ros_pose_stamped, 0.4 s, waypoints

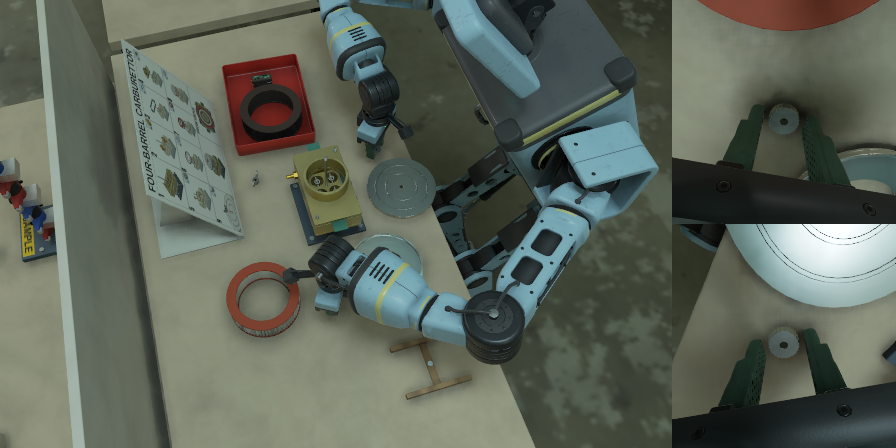R 332 -123 21, -1 1 -100, 71 71 0, 36. L 544 235 23, 1 0 -100, -51 -86 0, 36. Base. Camera 664 686 1236, -13 -46 -88, -96 28 -1
right_pose: {position: {x: 0.3321, y: -0.1233, z: 0.0210}, orientation: {x: -0.382, y: -0.924, z: 0.000, w: 0.006}}
right_gripper: {position: 0.0357}
left_pose: {position: {x: 0.5445, y: 0.2352, z: 0.0230}, orientation: {x: -0.965, y: 0.263, z: -0.003, w: 0.002}}
left_gripper: {position: 0.0356}
base: {forward: 0.0000, left: 0.0000, turn_left: 0.000}

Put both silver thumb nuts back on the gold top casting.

right_pose: {position: {x: 0.3320, y: -0.1232, z: 0.0115}, orientation: {x: -0.378, y: -0.926, z: 0.002, w: 0.002}}
left_pose: {position: {x: 0.5447, y: 0.2351, z: 0.0143}, orientation: {x: -0.965, y: 0.261, z: 0.000, w: 0.002}}
base: {forward: 0.0003, left: -0.0005, turn_left: 0.000}
